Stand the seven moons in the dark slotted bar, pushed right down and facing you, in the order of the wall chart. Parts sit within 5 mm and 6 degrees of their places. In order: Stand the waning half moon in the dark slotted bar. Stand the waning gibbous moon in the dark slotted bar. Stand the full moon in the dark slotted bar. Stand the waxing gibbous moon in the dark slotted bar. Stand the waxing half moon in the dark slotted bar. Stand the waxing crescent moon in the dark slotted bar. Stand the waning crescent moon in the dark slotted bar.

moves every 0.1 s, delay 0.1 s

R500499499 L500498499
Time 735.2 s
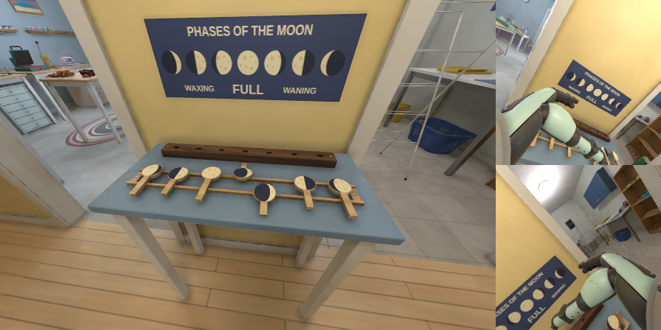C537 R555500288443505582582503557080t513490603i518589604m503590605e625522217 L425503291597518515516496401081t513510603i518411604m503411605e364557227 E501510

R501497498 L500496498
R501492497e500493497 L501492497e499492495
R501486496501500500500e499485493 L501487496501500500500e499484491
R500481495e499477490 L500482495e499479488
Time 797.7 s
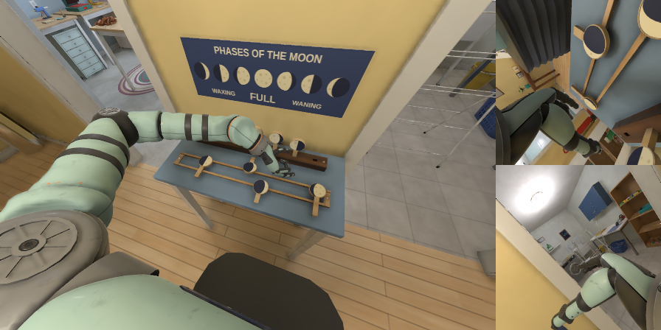C554 R586509310473505596596503527080t513490603i518589604m503590605e607501197 L529611330582547532486462591045t513500604i512421605m505463562e419563324 E520546

L534510477481488514500
L532511478482486512500
L531512481483484511500
L526511486484485509500
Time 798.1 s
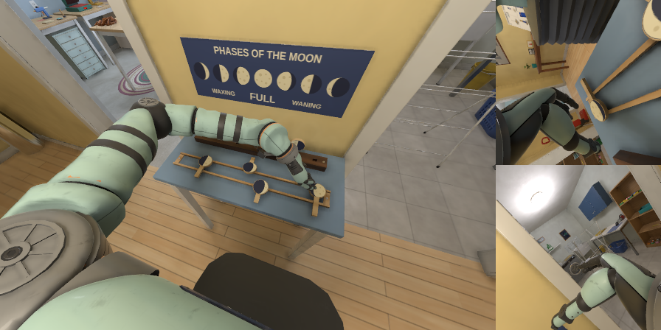C554 R586509310472505596596503527080t513490603i518589604m503590605e607501197 L544618320563572530473484595045t513500604i512421605m505463562e440560328 E520546

L521510490487487506500
L514509493490490503500
L507507496493493502500
L503503498
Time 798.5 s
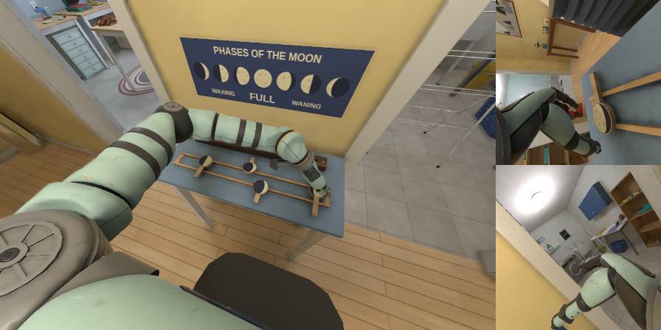C554 R586509310472505596596503527080t513490603i518589604m503590605e607501197 L552623316551582525457499590045t513500604i512421605m505463562e451563327 E520546

L500500499
hold
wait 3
L498499500
hold
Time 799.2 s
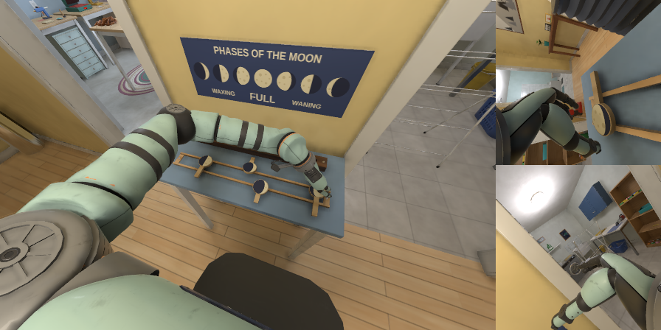C554 R586509310472505596596503528080t513490603i518589604m503590605e607501197 L552624316550583525456499590045t513500604i512421605m505463562e453564327 E520546

L498498500
hold
hold
L499507498
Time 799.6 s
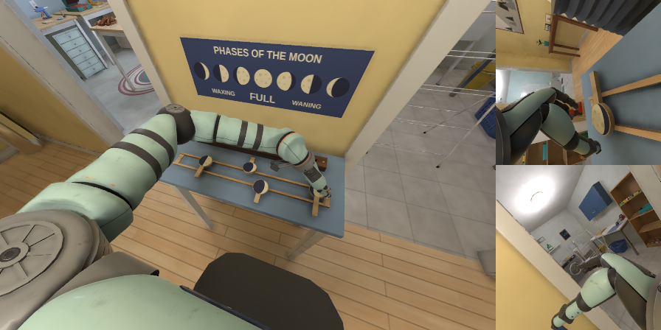C554 R586509310472505596596503528080t513490603i518589604m503590605e607501197 L552624316550583525456500590045t513500604i512421605m505463562e453564327 E520546

L499515498499500499500
L499516498
L499513498500500500500t500496500i500503500
L498509499t500494500i500505500
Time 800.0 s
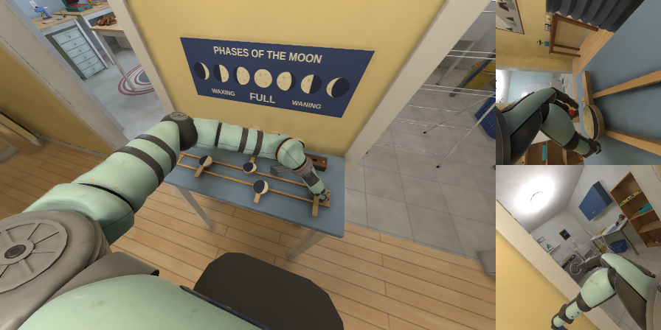C554 R586509310472505596596503527080t513490603i518589604m503590605e607501196 L552630316551583524456501590045t513500604i512421605m505463562e453568326 E520546

L499505499t500494500i500505500
L499502499t500495500i500505500
Lt500495500i500505500
Li500505500
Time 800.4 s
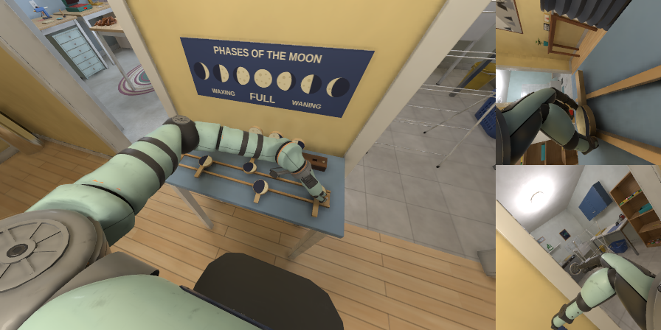C554 R586509310472505596596503528080t513490603i518589604m503590605e607501197 L552633316551583524456500590036t513494604i512427605m505463562e453570325 E520546

Lt500500501i500501500
Lt500496500i500505500
Lt501492500i501509500m500500497
Lt501488499i501511499
hold
Lt501488499i501512499m500500497
hold
L499496500m500500497
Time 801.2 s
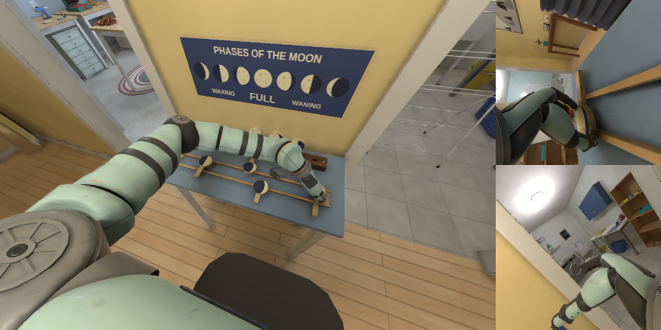C554 R586509310472505596596503527080t513490603i518589604m503590605e607501197 L552633316551583525456500590033t513492604i513429605m505463559e453570325 E520546

L498487500501500499500m500500497
L495477501503500499500
L482473507509500497500e479478507
L469473514516500495500m500500498e466473507
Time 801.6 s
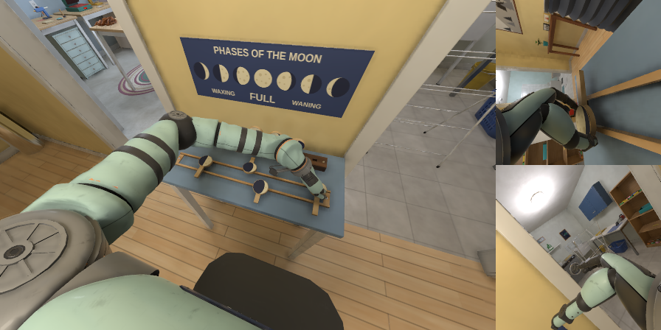C554 R586509310472505596596503528080t513490603i518589604m503590605e607501196 L551628317551582527456499590033t513492604i513430605m506463555e452566326 E520546

L462475519519500493500
L458478521520500493500
L456482522521500493500
L457484523521500493500m500499499
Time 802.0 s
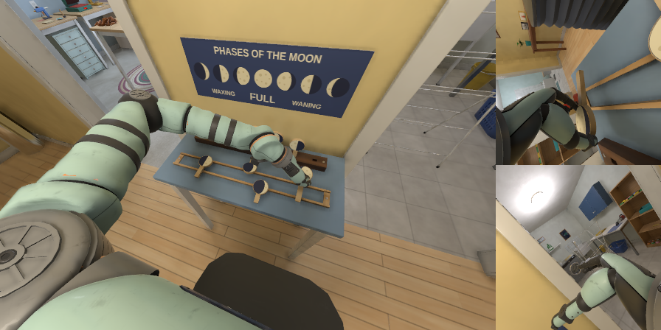C554 R586509310472505596596503528080t513490603i518589604m503590605e608501197 L536617326559566547454479586033t513492604i513430605m506463553e434554328 E520546

L457485523521500493500
L456487523522500493500
L456488523522500492500
L456489523522500492500
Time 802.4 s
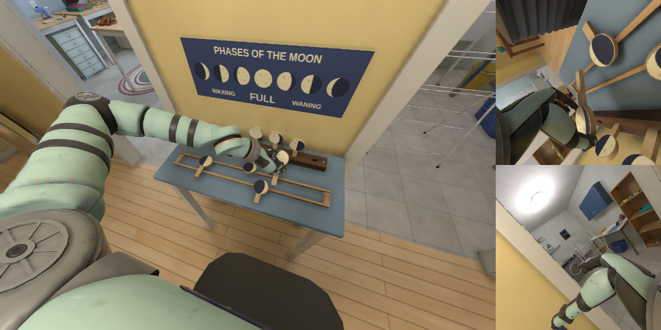C554 R586509310472505596596503528080t513490603i518589604m503590605e608501197 L517610337565540565451457576033t513492604i513430605m506462553e411553322 E520546

L457490523522500492500
L458492524522500492500
L459493527523499492500
L461495531523499492500
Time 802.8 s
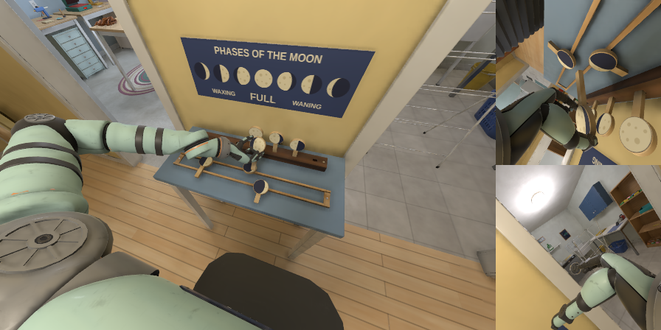C554 R586509310472505596596503528080t513490603i518589604m503590605e608501197 L499605348568509572445441559033t513492604i513430605m506462552e393557310 E520546

L464497534523499492500e486517482
L469498536523499492500
L479501535521499492500
L489506531517499493500
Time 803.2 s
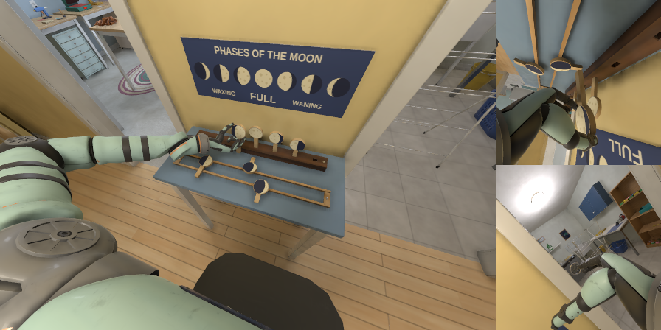C554 R586509310472505596596503528080t513490603i518589604m503590605e608501197 L484602363567477570437431537033t513492604i513429605m506462552e386563302 E520546

L497509524511499496500
L502510516506499498500
L503506508
hold
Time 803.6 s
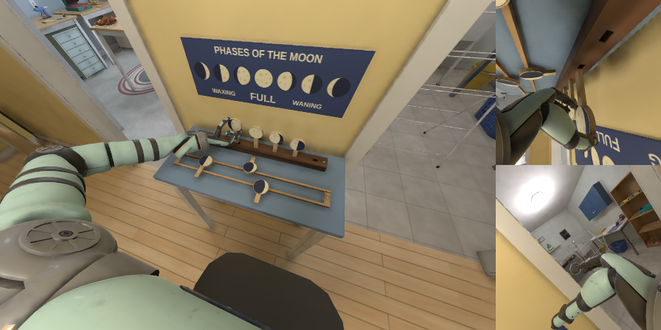C554 R586509310472505596596503527080t513490603i518589604m503590605e608501196 L481606373566460564433430525033t513492604i513429605m506462552e391571304 E520546

hold
L500498499
hold
hold
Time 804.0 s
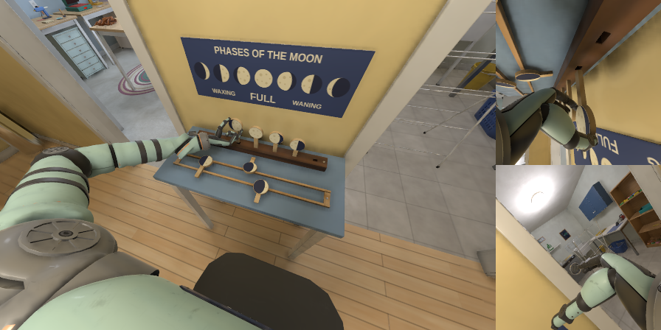C554 R586509310472505596596503528080t513490603i518589604m503590605e608501197 L481606374565460565432430524033t513492604i513429605m506462552e391572304 E520546

hold
L501498499
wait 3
L500500500
L500502500
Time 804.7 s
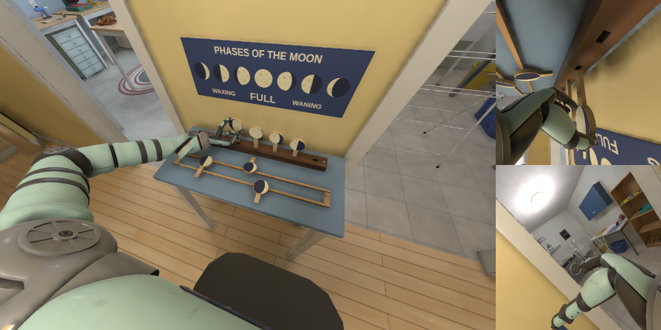C554 R586509310472505596596503528080t513490603i518589604m503590605e608501197 L482606374565460565432430524033t513492604i513429605m506462552e391572304 E520546

L500503500
L500504500
L500504499
L500504498
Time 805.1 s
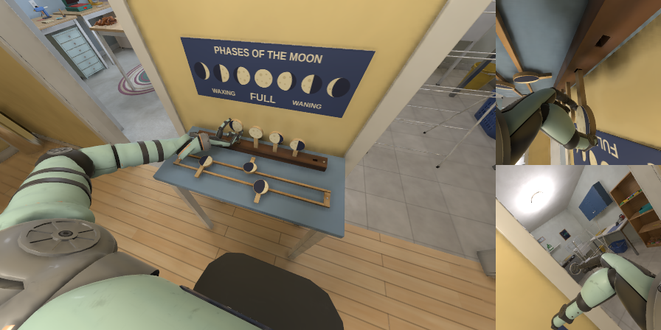C554 R586509310472505596596503527080t513490603i518589604m503590605e608501197 L482608374565460565432430524033t513492604i513429605m506462552e392573305 E520546

L500504498
L500504499
L500504499
L500503499
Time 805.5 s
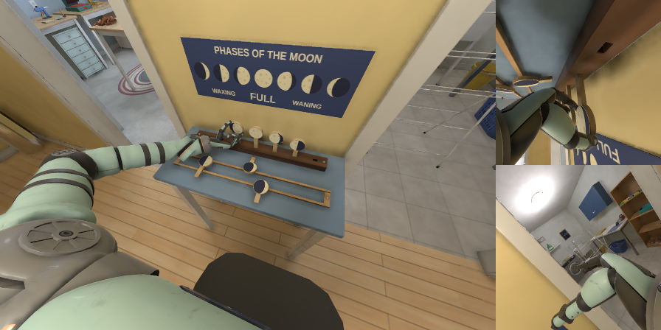C554 R586509310472505596596503527080t513490603i518589604m503590605e608501197 L482611374565460564432430524033t513492604i513429605m506462552e393575305 E520546

L500503499
L500503499
L500502499
hold
